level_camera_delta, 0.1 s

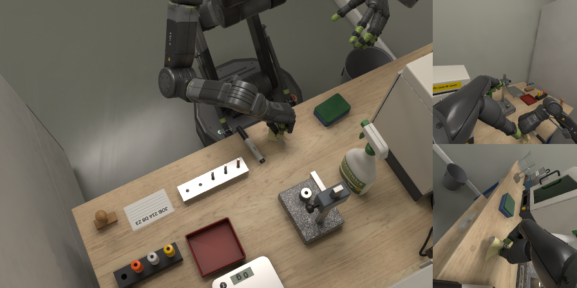R 140 1236 603, 12 94 -32, 94 0 35, 0, tips 15 37 125, 17 49 125, 6 44 63, -10 42 56, -22 41 51. L 276 930 730, -66 62 -42, -22 38 90, 96, tips 15 12 123, 21 -106 124, 4 -106 125, -13 -107 122, -28 -104 102. Camera 1284, -4 91 42, 100 4 0

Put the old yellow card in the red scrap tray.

R499481500500500500500t506541478i509463475m500500500r500501499l501500500 L500500500500500500500
